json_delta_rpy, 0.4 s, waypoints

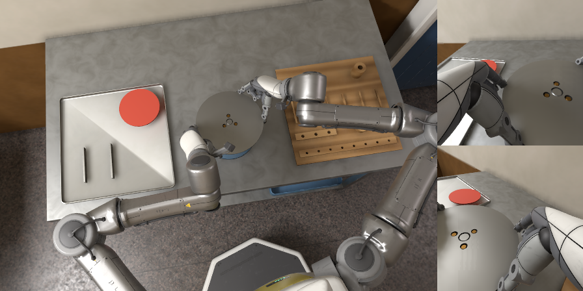R 623 -230 113, -7 42 -90, 99 15 -1, 74, tips 9 -11 133, 16 111 135, 6 47 80, -11 44 71. L 586 -56 115, 11 -40 -91, -96 -28 0, 73, tips 9 11 133, 16 -109 135, 7 -47 80, -10 -43 71. Base. Camera 261 50 1138, 27 -12 -95, -45 -89 -2

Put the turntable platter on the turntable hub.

{"right": {"position": {"x": 2.3, "y": -2.8, "z": -1.1}, "rotation": {"roll": 0.2, "pitch": -0.1, "yaw": 0.2}, "grip": 0.51, "thumb": {"thumb_x": 2.0, "thumb_y": 13.9, "thumb_z": 3.5}, "index": {"index_x": 5.1, "index_y": -13.1, "index_z": 3.7}, "middle": {"middle_x": 0.0, "middle_y": 0.0, "middle_z": 0.1}, "ring": {"ring_x": 0.0, "ring_y": 0.1, "ring_z": -0.8}}, "left": {"position": {"x": 0.0, "y": -0.3, "z": -1.0}, "rotation": {"roll": -0.1, "pitch": 0.0, "yaw": -0.2}, "grip": 0.49, "thumb": {"thumb_x": 2.0, "thumb_y": -16.7, "thumb_z": 3.9}, "index": {"index_x": 5.0, "index_y": 7.9, "index_z": 2.0}, "middle": {"middle_x": 0.1, "middle_y": 0.3, "middle_z": 0.4}, "ring": {"ring_x": -0.1, "ring_y": 0.6, "ring_z": 0.4}}}
